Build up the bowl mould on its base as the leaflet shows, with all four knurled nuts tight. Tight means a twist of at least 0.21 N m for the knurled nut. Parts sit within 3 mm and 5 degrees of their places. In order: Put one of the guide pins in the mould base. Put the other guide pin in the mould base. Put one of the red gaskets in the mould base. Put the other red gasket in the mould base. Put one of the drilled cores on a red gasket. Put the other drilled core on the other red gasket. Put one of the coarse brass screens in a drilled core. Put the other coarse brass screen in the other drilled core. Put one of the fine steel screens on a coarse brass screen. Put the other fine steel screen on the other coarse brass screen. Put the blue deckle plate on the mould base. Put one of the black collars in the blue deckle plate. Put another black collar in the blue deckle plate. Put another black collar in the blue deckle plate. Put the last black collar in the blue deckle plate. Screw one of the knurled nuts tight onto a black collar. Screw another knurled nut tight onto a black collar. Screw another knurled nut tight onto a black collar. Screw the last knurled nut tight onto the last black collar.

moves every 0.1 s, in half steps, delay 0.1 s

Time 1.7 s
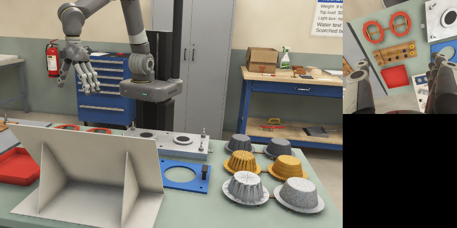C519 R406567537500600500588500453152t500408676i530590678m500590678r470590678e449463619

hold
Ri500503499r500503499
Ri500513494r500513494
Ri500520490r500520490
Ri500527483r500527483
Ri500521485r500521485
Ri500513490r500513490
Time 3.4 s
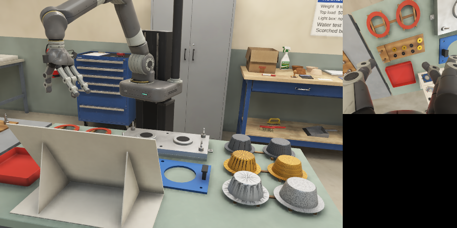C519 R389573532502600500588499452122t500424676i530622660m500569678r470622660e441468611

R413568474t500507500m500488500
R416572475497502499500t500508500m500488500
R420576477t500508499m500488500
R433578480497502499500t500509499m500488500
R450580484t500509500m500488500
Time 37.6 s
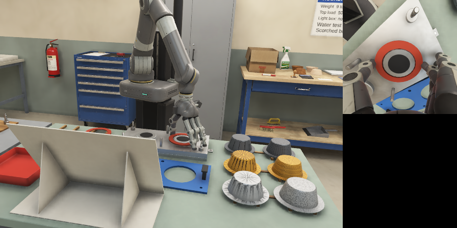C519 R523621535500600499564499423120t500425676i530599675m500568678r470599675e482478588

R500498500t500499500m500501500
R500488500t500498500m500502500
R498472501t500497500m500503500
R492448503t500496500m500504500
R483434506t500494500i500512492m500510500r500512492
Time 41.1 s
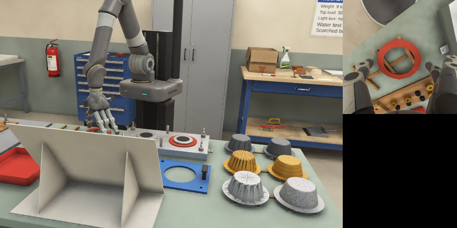C519 R420626564501600499571498429141t500417676i530618663m500581678r470618663e441469607

R500512500
R500508500i500507493r500507493
Ri500503497r500503497
Ri500502498r500502498
Ri500503497r500503497
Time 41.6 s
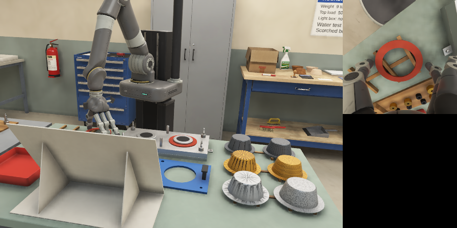C519 R420629564501600499571498429141t500417676i530622659m500581678r470622659e439471604

Ri500504496r500504496
Rt500504500i500503497m500496500r500503497
R500502500t500505500i500503497m500495500r500503497
Rm500495500
Rt500503500m500496500
Rt500502500m500496500
Rt500502500m500495500
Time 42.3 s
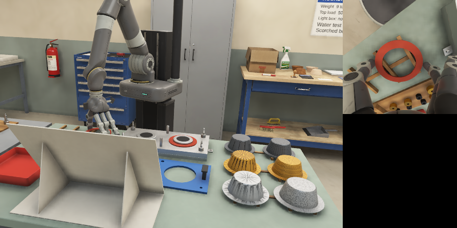C519 R420629564501600498571498429129t500422676i530621660m500575678r470621660e439471604

Rt500503500m500495500
Rt500504500m500495500
Rt500501500m500498500
Rt500503501i500502498m500493501r500502498
Rt500507502i500498502m500487502r500498502
Rt500509502i500494505m500485502r500494505
Rt500511501i500493506m500485501r500493506
Ri500492506r500492506
Ri500494504r500494504
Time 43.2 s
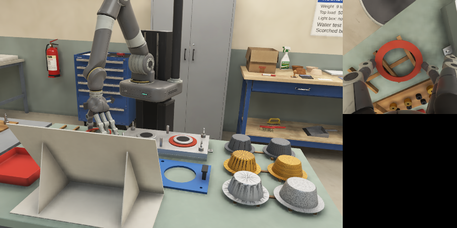C519 R420629564501600498571498429120t500425676i530614666m500569679r470614666e439471604

R500498500i500495503m500485501r500495503
R500488500i500496503r500496503
R503474501i500494503r500494503
R511450498
R522430493i500500499r500500499
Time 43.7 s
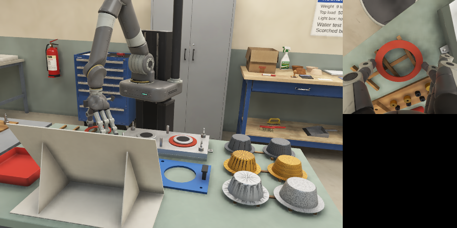C519 R420625564501600498571498429120t500425676i530604673m500569678r470604673e441470606

R543424485502502499500
R564428479502504499500
R582442470
R593460468500504500500
R596478466
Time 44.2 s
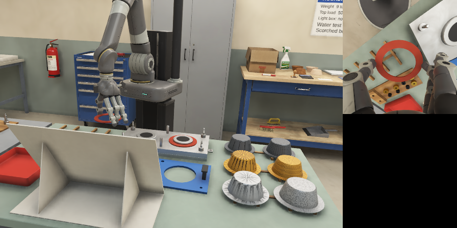C519 R436606558501600498569498428120t500425676i530601674m500569678r470601674e454462620

R598492465501504497500
R601500465501504497500
R599502466501504497500
R598504467499504498500
R591512469
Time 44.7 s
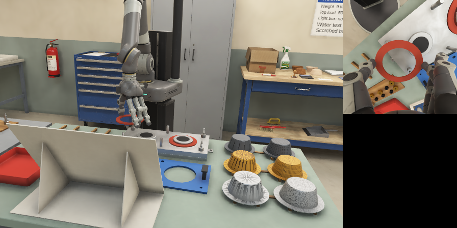C519 R464605549501600499566498425120t500425676i530601674m500569678r470601674e460463618

R577524473499502498500
R558538480
R536544487499502498500
R519542493
R506532499
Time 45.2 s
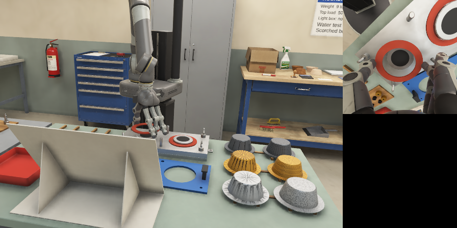C519 R480612543501600499564499423120t500425676i530601674m500569678r470601674e464467605

R500520500
R498508501
hold
hold
R500506500501500502500
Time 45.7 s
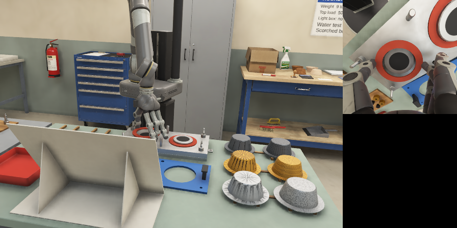C519 R481617543502600498564498423120t500425676i530601674m500569678r470601674e464469601

R500510500502500503500
R502512499
R502510499
R498508501
R498506501
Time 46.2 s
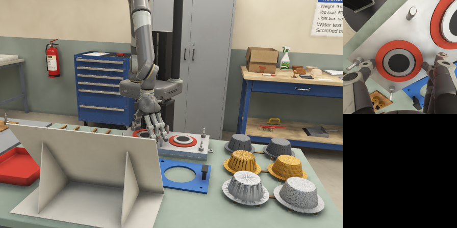C519 R481620543500600499564499423120t500425676i530601674m500569678r470601674e465470598

R500504500
R500504500
hold
hold
R500500500501500502500t500507501i500505497m500488501r500505497
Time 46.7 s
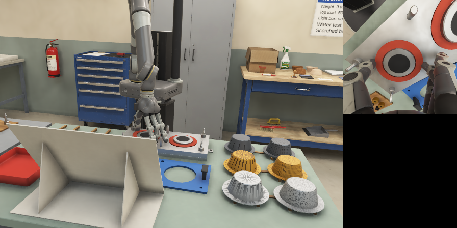C519 R481621543500600499564499423121t500425676i530601674m500569678r470601674e465470598

R500498500t500502500i500502499m500496500r500502499
R500488500t500499500i500500501m500501500r500500501
R500474500t500498500m500502500
R500450500t500497500m500503500
R500432500t500496500i500501500m500504500r500501500
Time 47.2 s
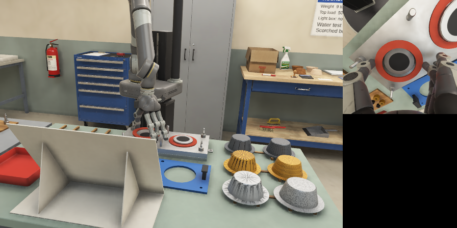C519 R481617543500600499564500423125t500423676i530601675m500571678r470601675e465469600

R500426500t500493500i500511493m500509500r500511493
R500432500502500499500t500495500i500514491r500514491
R500452500
R500472500i500510492r500510492
R500488500i500507494r500507494
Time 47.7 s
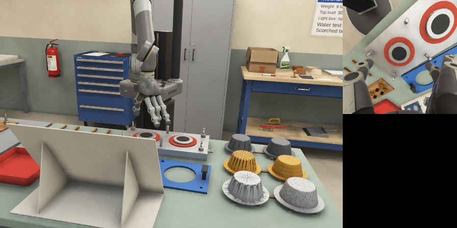C519 R481600543500600499564499423141t500416675i530614666m500580678r470614666e465464614

R500496500i500508493r500508493
Ri500507494r500507494
hold
hold
Rt500499500i500496503m500502500r500496503
Rt500496501i500485511m500505500r500485511
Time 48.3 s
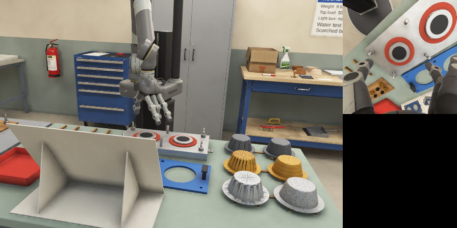C519 R481599543500600500564500423141t500416676i530624657m500581678r470624657e465463615

Rt500493501i500474517m500508500r500474517
Rt500494501i500473516m500507500r500473516
Rt500495500i500481510r500481510
hold
hold
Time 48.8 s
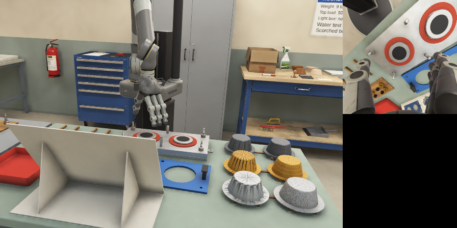C519 R481599543500600500564500423152t500408676i530593677m500590678r470593677e465463615

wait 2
B500500503
B500500509
B500500516
R500500500 B500500523
B500500529
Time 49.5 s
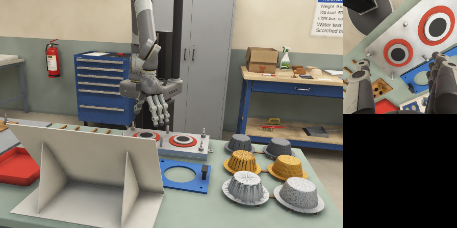C519 R484599543500600500566500425152t500407676i530591678m500590678r470591678e466463614

B500500535
R503500501 B500500541
B500500547
B500500552
B500500557
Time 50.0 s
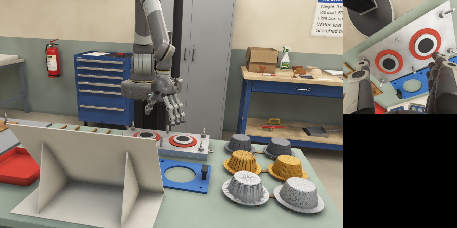C519 R500599546500600500576500435152t500407676i530591678m500590678r470591678e472463614

B500500561
B500500566
B500500570
B500500573
B500500576
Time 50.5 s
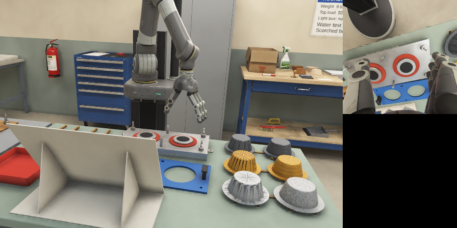C519 R523599555500600500588500453152t500407676i530591678m500590678r470591678e482463615

B500500579
B500500581
R501500502500498500500 B500500582
B500500583
B500500584
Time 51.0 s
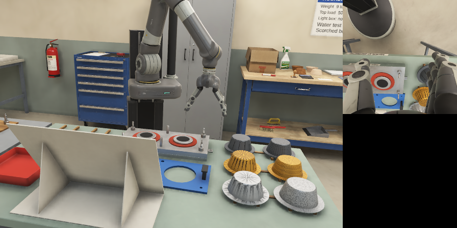C519 R554599577500600500599500485152t500407676i530591678m500590678r470591678e494463620

B500500584
B500500583
B500500582
B500500580
B500500578
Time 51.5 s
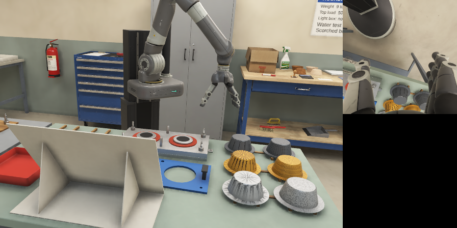C519 R575599607500600500599500517152t500407676i530591678m500590678r470591678e505463629

R499498498 B500500576
B500500572
B500500569
B500500565
B500500561
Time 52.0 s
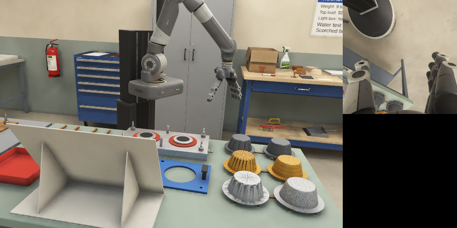C519 R584599638500600500590500544152t500407676i530591678m500590678r470591678e511463640

B500500556
B500500550
B500500545
B500500539
R499500498 B500500534
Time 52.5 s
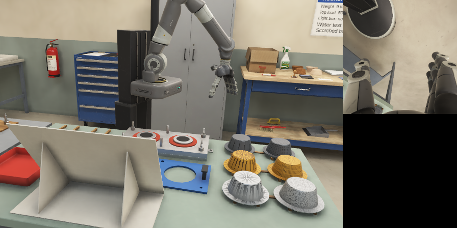C519 R586599662500600500579500562152t500407676i530591678m500590678r470591678e514463648

B500500527
R501500497500502500500 B500500521
B500500514
B500500508
B502500501
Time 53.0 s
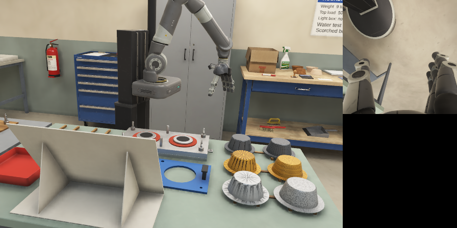C519 R585599673500600500573500568152t500407676i530591678m500590678r470591678e514463652

B511500495
B523500488
B536500482
B546499477
B554499473
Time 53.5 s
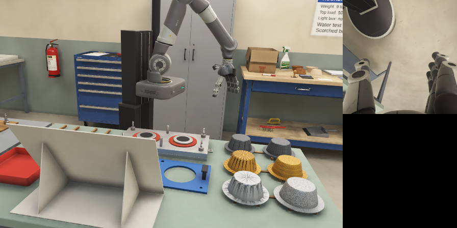C519 R593599666501600500575500567152t500407676i530591678m500590678r470591678e522463647

R501500497 B559498472
B562498471
R501500497 B561498472
B558499473
B553499476
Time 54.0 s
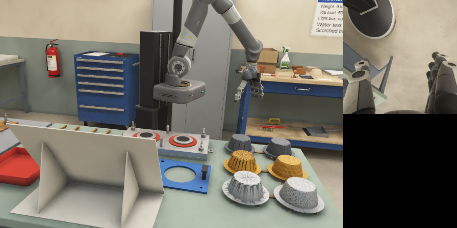C519 R622599637500600500582500558152t500407676i530591678m500590678r470591678e550463627

B544499478
R498500501 B533499483
B521500491
B509500497
R498498504
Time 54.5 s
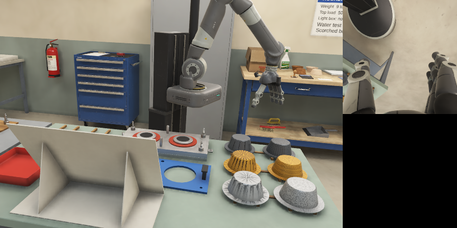C519 R640599617500600500585500552152t500407676i530591678m500590678r470591678e567463612

hold
hold
hold
R499498487500502500500t500505500i500494500m500495500r500494500
R496496472500504500500
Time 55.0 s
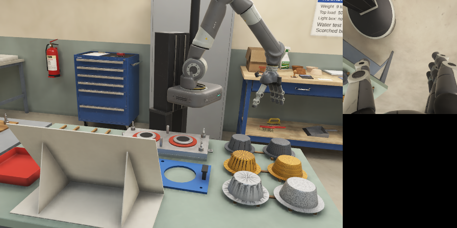C519 R640599617500600500585500552152t500407676i530591678m500590678r470591678e567463612

R494496445500506500500i500495500m500496500r500495500
R491498421500510500500t500500499i500499500m500501500r500499500
R490500405500512500500t500503501i500498501m500498501r500498501
R491500399500512500500t500502500i500499500m500499500r500499500
R490500398500512500500t500502501i500498500r500498500
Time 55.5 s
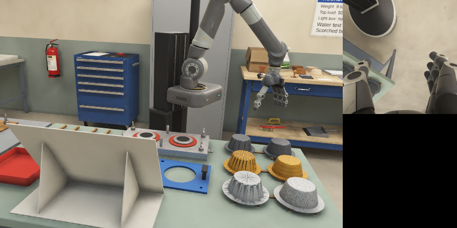C519 R638598600500600500589500546150t500412676i530584678m500586678r470584678e565463608

R488502397500512500500t500505502i500497501m500498501r500497501
R488506397498512501500t500500499i500501500m500500499r500501500
R489510396498512501500
R490514398498512501500m500501499
R490518398500512500500
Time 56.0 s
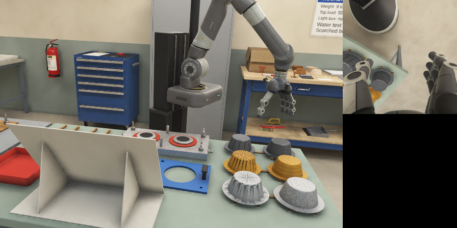C519 R635600571500600500594500535145t500415677i530583679m500583678r470583679e567465600

R488520397500512500500
R489522399497514499500
R490520400497514499500
R491520402499510498500
R491520414499510498500
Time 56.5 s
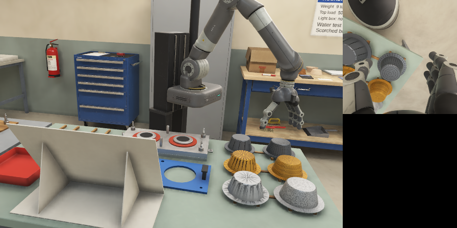C519 R633605546500600501597500525147t500414676i530584678m500584678r470584679e574470587

R493520432498508501500
R496518455498506501500
R497514473
R497508488
hold
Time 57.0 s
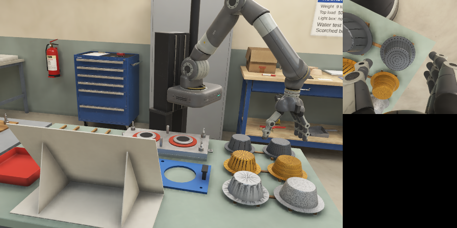C519 R631610527499600501598501517147t500414676i530584678m500584678r470584679e578476578

hold
hold
R494522501
R489546505499500498500
R490558504
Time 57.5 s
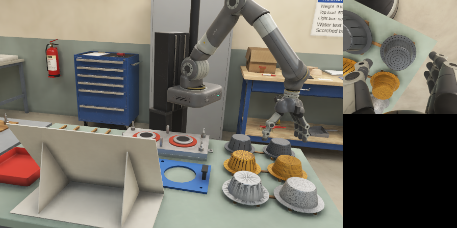C519 R630612526499600500598500517147t500414676i530584678m500584678r470584678e578477577

R497556502
R500548500
R500540500
R500526500
R500514500
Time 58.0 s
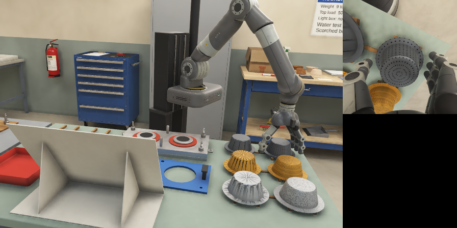C519 R629627527500600500599500517147t500414676i530584678m500584678r470584678e583482572

R500506500
hold
hold
R500500500t500505500i500497499m500495500r500497499
R500502500t500513500i500489499m500487500r500489499
Ri500489500m500488500r500489500
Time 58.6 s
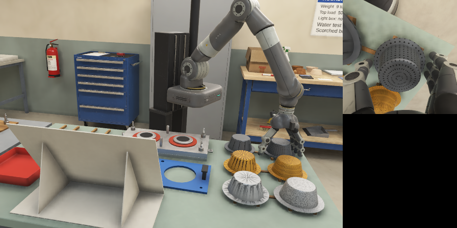C519 R629629527500600500599500517144t500415676i530583678m500583678r470583678e584483571

Rt500505500i500488500m500488500r500488500
Rt500496500i500499500m500498500r500499500
Rt500508503i500496501m500493502r500496501
Rt500523505i500491502m500488503r500491502
Rt500533504i500485502m500483503r500485502
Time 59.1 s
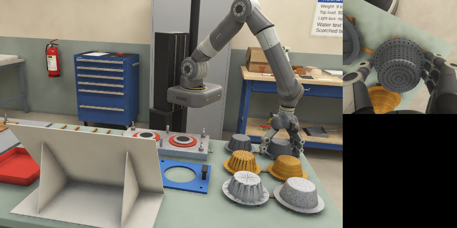C519 R629629527500600500598500517132t500419676i530571678m500575677r470571678e584483571

Rm500482502
R500502500500500500500t500533501i500483501m500478502r500484501
hold
hold
R500488500
R500470500
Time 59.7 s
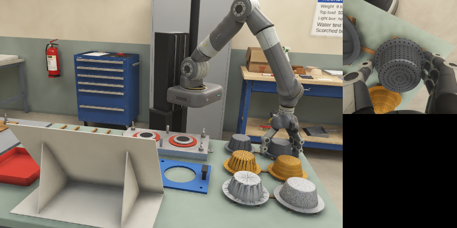C519 R629629527500600500599500517129t500423677i530569679m500575678r470568679e584483571

R496442500
R488418503
R464414503500504500500
R438426506500508500500
R414450509501510502500
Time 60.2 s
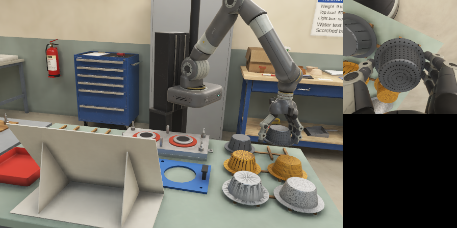C519 R623612527500600499599500515129t500423677i530569679m500575678r470568679e575475578

R399470511501510502500
R390486512501510502500
R390494512501512502500
R390498512501512502500
R391498511500512500500
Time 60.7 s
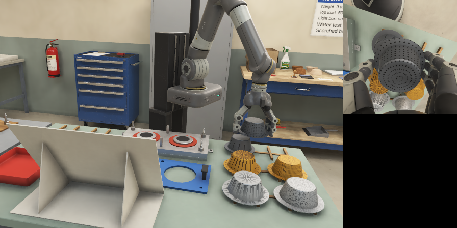C519 R595606531500600500600500505129t500423677i530569679m500575678r470568679e559466587

R390496512501512502500
R390496512501510502500
R390498512501510502500
R390498512501512502500
R390496512501512502500
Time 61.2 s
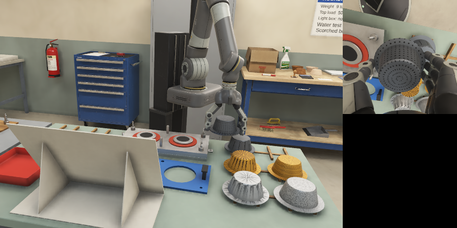C519 R564607534501600500600499495129t500423677i530569679m500575678r470568679e547462594

R390496512501512502500
R391496511499512503500
R391496511499510503500
R390498512501510502500
R389498511501512502500
